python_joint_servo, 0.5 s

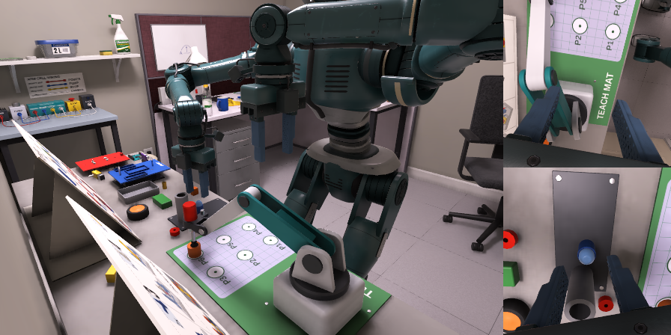R joints 79 40 -94 106 -101 82 -129, 427 -147 80, 0 0 -100, -27 96 0, 43. L joints 108 39 -97 109 -75 90 -25, 419 136 260, 1 0 -100, -100 7 -1, 56. Torso joints 391. Base. Camera 803 519 452, -60 -70 -38, -75 66 -3
right.servo_j([1.371, 0.699, -1.638, 1.850, -1.768, 1.424, -2.243])
right.gripper.move(0.043)
left.servo_j([1.894, 0.677, -1.696, 1.895, -1.317, 1.568, -0.442])
left.gripper.move(0.056)
torso.move(0.391)
base.move(0.000, 0.000, 0.000)

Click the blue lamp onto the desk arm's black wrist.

right.servo_j([1.325, 0.686, -1.663, 1.817, -1.815, 1.377, -2.251])
